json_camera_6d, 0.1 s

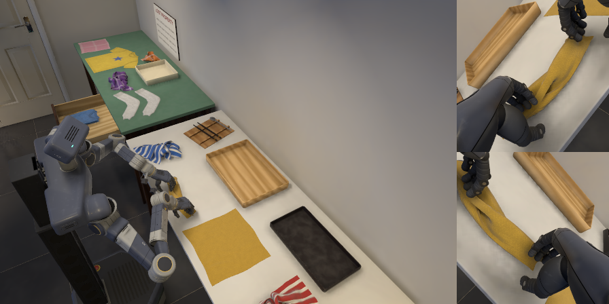R -234 309 1649, -1 75 66, 69 -47 55, 36, tips 15 21 124, 21 72 125, 4 72 125, -13 73 122, -28 75 109. L -339 204 1768, -1 75 66, -98 11 -13, 35, tips 15 -22 124, 21 -72 126, 4 -72 125, -12 -73 122, -28 -75 109. Base. Camera 2159, 0 -75 -66
{"right": {"position": [-0.234, 0.309, 1.649], "rotation": [-0.721, -0.460, 0.518, 0.693, -0.471, 0.546], "gripper": 0.036, "thumb": [0.015, 0.021, 0.124], "index": [0.021, 0.072, 0.125], "middle": [0.004, 0.072, 0.125], "ring": [-0.013, 0.073, 0.122], "little": [-0.028, 0.075, 0.109]}, "left": {"position": [-0.339, 0.204, 1.768], "rotation": [0.174, 0.654, -0.737, -0.985, 0.111, -0.135], "gripper": 0.035, "thumb": [0.015, -0.022, 0.124], "index": [0.021, -0.072, 0.126], "middle": [0.004, -0.072, 0.125], "ring": [-0.012, -0.073, 0.122], "little": [-0.028, -0.075, 0.109]}, "base": [0.000, 0.000, 0.000]}

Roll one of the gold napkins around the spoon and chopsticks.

{"right": {"position": [-0.234, 0.317, 1.656], "rotation": [-0.720, -0.460, 0.519, 0.694, -0.471, 0.545], "gripper": 0.036, "thumb": [0.015, 0.021, 0.124], "index": [0.021, 0.073, 0.125], "middle": [0.004, 0.072, 0.125], "ring": [-0.013, 0.072, 0.122], "little": [-0.028, 0.075, 0.109]}, "left": {"position": [-0.339, 0.212, 1.776], "rotation": [0.176, 0.653, -0.737, -0.984, 0.112, -0.136], "gripper": 0.036, "thumb": [0.015, -0.021, 0.124], "index": [0.021, -0.073, 0.126], "middle": [0.004, -0.071, 0.125], "ring": [-0.012, -0.073, 0.122], "little": [-0.028, -0.075, 0.109]}, "base": [0.000, 0.000, 0.000]}
